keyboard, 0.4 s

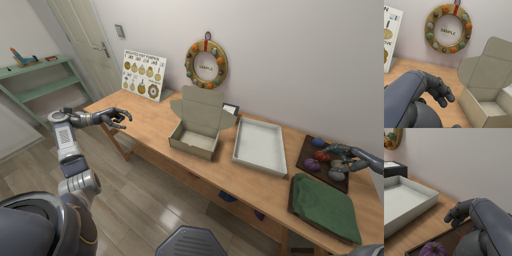R 601 494 287, -47 83 30, 11 -28 95, 66, tips 15 6 124, 24 88 125, 6 88 125, -10 40 66, -21 39 60. L -315 423 447, 85 50 -19, -34 23 -91, 35, tips 15 -22 124, 24 -71 125, 6 -72 125, -10 -40 66, -21 -39 60. Base. Camera 1398, 0 72 70, 100 0 0

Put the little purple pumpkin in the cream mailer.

R> a7 f36 w7
